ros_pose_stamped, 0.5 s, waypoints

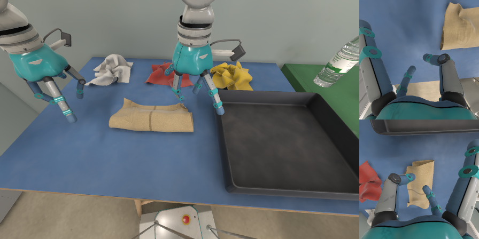R 414 -78 109, -1 0 -100, -52 85 1, 26, tips 0 -20 123, 96 0 108, 0 20 123, -96 0 108. L 450 228 103, 0 -1 -100, 42 -91 1, 26, tips 0 20 123, 96 0 109, 0 -20 123, -96 0 109. Base. Head -9 52. Camera 151 -11 343, 61 -9 -79, -15 -99 0
right_pose: {position: {x: 0.4144, y: -0.0777, z: 0.1091}, orientation: {x: 0.273, y: -0.962, z: -0.002, w: 0.005}}
right_gripper: {position: 0.0259}
right_thumb: {thumb_x: 0.0000, thumb_y: -0.0196, thumb_z: 0.1232}
right_index: {index_x: 0.0960, index_y: 0.0000, index_z: 0.1083}
right_middle: {middle_x: 0.0000, middle_y: 0.0198, middle_z: 0.1228}
right_ring: {ring_x: -0.0965, ring_y: 0.0000, ring_z: 0.1082}
left_pose: {position: {x: 0.4501, y: 0.2276, z: 0.1030}, orientation: {x: 0.977, y: 0.215, z: -0.003, w: 0.003}}
left_gripper: {position: 0.0259}
left_thumb: {thumb_x: 0.0000, thumb_y: 0.0196, thumb_z: 0.1231}
left_index: {index_x: 0.0961, index_y: 0.0000, index_z: 0.1085}
left_middle: {middle_x: 0.0000, middle_y: -0.0197, middle_z: 0.1233}
left_ring: {ring_x: -0.0961, ring_y: 0.0000, ring_z: 0.1086}
base: {forward: 0.0000, left: 0.0000, turn_left: 0.000}
head: {pan: -0.150, tilt: 0.902}

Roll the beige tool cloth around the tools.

right_pose: {position: {x: 0.4143, y: -0.0775, z: 0.1087}, orientation: {x: 0.273, y: -0.962, z: -0.003, w: 0.005}}
right_gripper: {position: 0.1071}
right_thumb: {thumb_x: 0.0000, thumb_y: -0.0642, thumb_z: 0.1257}
right_index: {index_x: 0.0748, index_y: 0.0000, index_z: 0.1224}
right_middle: {middle_x: 0.0000, middle_y: 0.0678, middle_z: 0.1252}
right_ring: {ring_x: -0.0752, ring_y: 0.0000, ring_z: 0.1223}
left_pose: {position: {x: 0.4501, y: 0.2275, z: 0.1029}, orientation: {x: 0.977, y: 0.214, z: -0.003, w: 0.003}}
left_gripper: {position: 0.0260}
left_thumb: {thumb_x: 0.0000, thumb_y: 0.0198, thumb_z: 0.1236}
left_index: {index_x: 0.0964, index_y: 0.0000, index_z: 0.1083}
left_middle: {middle_x: 0.0000, middle_y: -0.0195, middle_z: 0.1233}
left_ring: {ring_x: -0.0960, ring_y: 0.0000, ring_z: 0.1087}
base: {forward: 0.0001, left: 0.0000, turn_left: 0.000}
